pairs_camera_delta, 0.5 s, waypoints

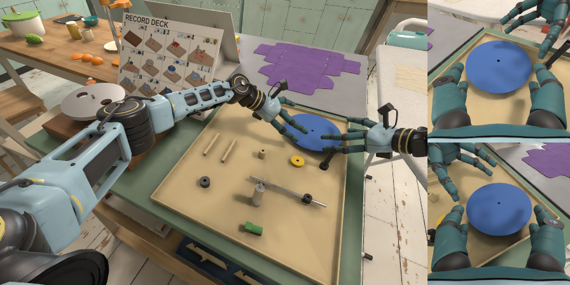R 371 -26 616, -51 -15 85, 81 -42 41, 112, tips 19 -65 132, 19 65 131, -19 65 132, -19 -65 131. L 249 -70 659, 87 35 36, 0 72 -70, 112, tips 19 65 131, 19 -65 131, -19 -65 131, -19 65 131. Base. Camera 492, 0 -70 -72

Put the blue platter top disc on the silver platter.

R: position x=-3 y=+17 z=+25 thumb thumb_x=+0 thumb_y=+0 thumb_z=+0 ring ring_x=+0 ring_y=+0 ring_z=+0 | L: position x=+6 y=+20 z=+22 rotation rx=-0.1 ry=+0.0 rz=+0.0 index index_x=+0 index_y=+0 index_z=+0 middle middle_x=+0 middle_y=+0 middle_z=+0 | base forward=+0 left=+0 turn_left=+0.0
